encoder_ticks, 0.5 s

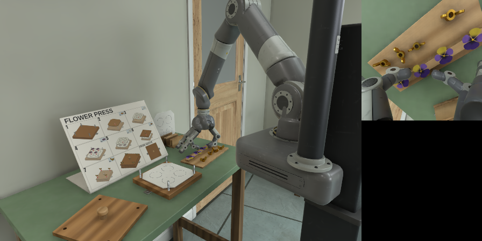R joints 12 37 6 113 -16 35 -80, 550 -57 825, 0 0 -100, 34 94 0, 43, tips 0 -35 158, 30 124 157, 0 32 160, -30 125 157. Torso joints 753. Base. Camera -293 671 1279, 79 -55 -27, -58 -81 -3
2180,2472,2114,3337,1870,2441,1136,43,0,-35,158,30,124,157,0,32,160,-30,125,157,753,0,0,2048

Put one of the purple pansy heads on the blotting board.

2180,2475,2114,3337,1870,2436,1138,32,0,-29,158,30,125,157,0,27,160,-30,125,157,753,0,0,2048
